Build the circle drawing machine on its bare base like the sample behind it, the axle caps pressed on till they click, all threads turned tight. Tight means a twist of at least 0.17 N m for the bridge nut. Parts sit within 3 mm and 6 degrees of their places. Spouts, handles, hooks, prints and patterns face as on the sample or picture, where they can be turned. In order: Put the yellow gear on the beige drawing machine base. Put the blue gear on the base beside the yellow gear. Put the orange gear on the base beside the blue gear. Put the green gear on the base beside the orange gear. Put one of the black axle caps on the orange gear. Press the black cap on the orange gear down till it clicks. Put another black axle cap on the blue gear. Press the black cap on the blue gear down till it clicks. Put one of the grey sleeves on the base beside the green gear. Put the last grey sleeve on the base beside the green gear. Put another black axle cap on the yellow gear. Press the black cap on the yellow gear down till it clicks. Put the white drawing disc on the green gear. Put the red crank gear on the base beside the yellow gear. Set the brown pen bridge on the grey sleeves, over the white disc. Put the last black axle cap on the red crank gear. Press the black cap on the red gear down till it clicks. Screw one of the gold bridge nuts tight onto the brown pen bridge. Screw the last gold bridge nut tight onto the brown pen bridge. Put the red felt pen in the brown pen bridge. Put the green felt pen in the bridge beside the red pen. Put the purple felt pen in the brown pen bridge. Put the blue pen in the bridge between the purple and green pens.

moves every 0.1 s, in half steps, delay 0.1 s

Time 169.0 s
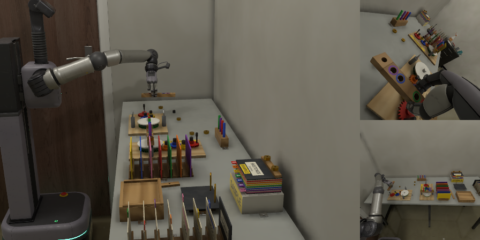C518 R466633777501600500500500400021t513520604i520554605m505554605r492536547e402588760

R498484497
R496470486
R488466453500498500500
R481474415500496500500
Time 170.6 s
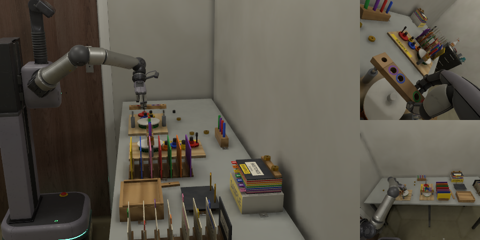C518 R456636730501600499509499400021t513521604i520554605m505554605r492536547e391574715

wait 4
R499496503
hold
hold
hold
R501506504
R501516504
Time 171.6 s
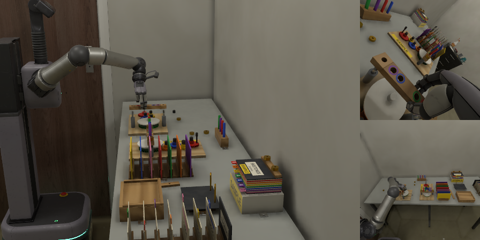C518 R456636730501600499509499400021t513521604i520554605m505554605r492536547e391574715

R501530504
R499542503
R498544504
R497542502
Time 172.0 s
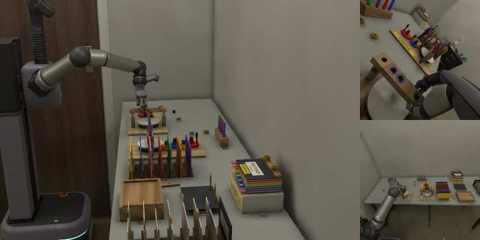C518 R457641731501600499509499400021t513521604i520554605m505554605r492536547e392576715

R497528502
R498514501
hold
hold
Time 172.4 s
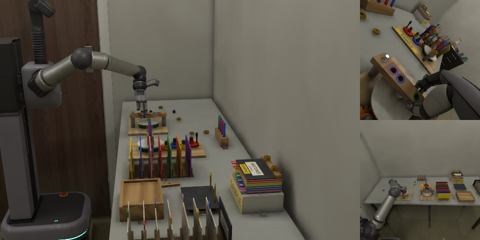C518 R457645731501600499509499400021t513521604i520554605m505554605r492536547e393578715

hold
Rt500512498i499494499m500495498
R499498503t500504499i500498499m500498499
R499496503t500499500i500501500m500501500
R499492503t500498500i500502500m500502500
R498480501t500497500i500503500m500503500
R499464506498498501500i500503500m500503500
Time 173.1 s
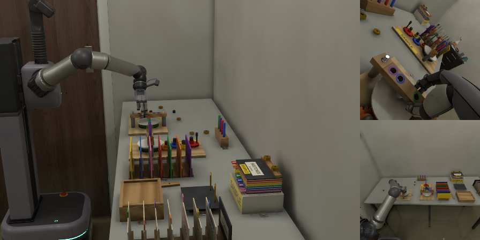C518 R457645731501600499509499400025t512518604i520556606m506556605r492536547e393578716

R507450522499488503500i500504500m500504500r500500501
R517444541498478501500t500501500r500499504
R532462568500462500500r500499504
R543486589500450500500r500499505
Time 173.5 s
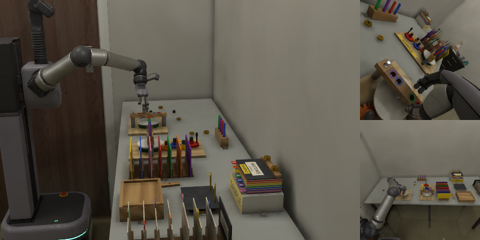C518 R458638734501600499516499401030t512517604i520560605m506560605r492535549e393575717

R551508600500442500500r500499504
R554518608500440500500r500499504
R554522608500438500500
R553524611500438500500
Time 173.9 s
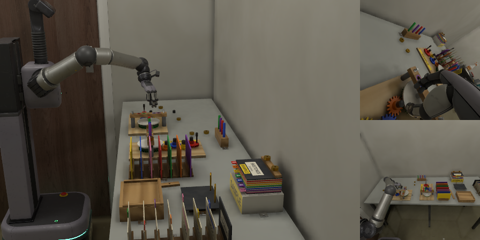C518 R467639750500600499546499411030t513518604i520561605m506561605r492534555e396576725

R552526609500438500500
R552526609502438499500
R552526609502438499500
R554526608502438499500
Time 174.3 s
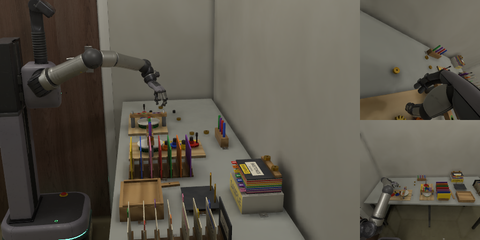C518 R475643767500600499573500432030t513518604i520561605m506561605r492534555e401581734

R552526609502438499500
R554526608501438497500
R553528607501438497500
R549532602501442497500
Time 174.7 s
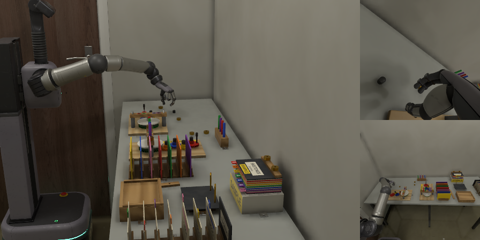C518 R484647785500600500592500460030t513518604i520561605m506561605r492534555e404588744

R540538579500456500500
R525538553500470500500
R513528527
hold
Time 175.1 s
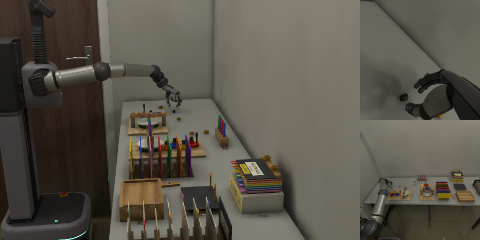C518 R490653797500600500599500484030t513518604i520561605m506561605r492534555e406599755

R501504504
hold
hold
hold
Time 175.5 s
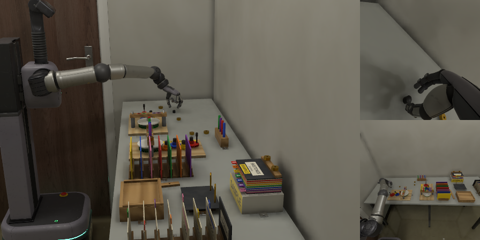C518 R491655798500600500599500485030t513518604i520561605m506561605r492534555e406602757

R497498499
R497500499t500504500i499495500m500496500
R496510498t500505500i499494500m500495500
R496520498i500494500m500495500
R496530498500498500500t500504500i500494500m500495500
R497532499t500504500i500494500m500495500
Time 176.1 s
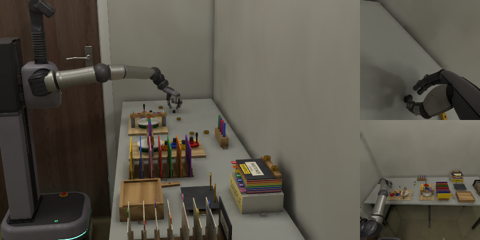C518 R490656797500600500599500485021t513522604i520555606m506556605r492534555e406602756

R497524499i500494500m500495500
Rt500504500i500494500m500495500
Rt500504500i500494500m500495500
Rt500499500i500494500m500494500
